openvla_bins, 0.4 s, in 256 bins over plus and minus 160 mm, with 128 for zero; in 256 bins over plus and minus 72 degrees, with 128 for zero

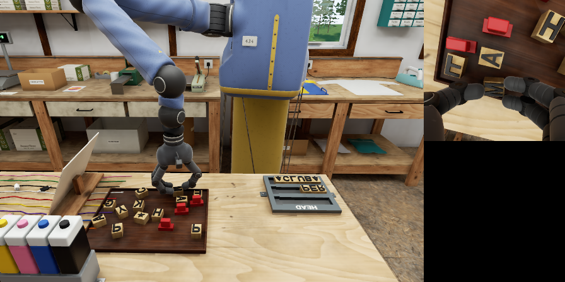R -114 161 861, 0 90 44, -97 10 -21, 26, tips 0 -26 159, 15 23 160, -15 23 160. Base. Camera 554, 0 -90 -44

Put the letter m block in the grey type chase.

128 108 119 128 128 128 19 128 130 127 128 126 127 128 126 127 128 128 128
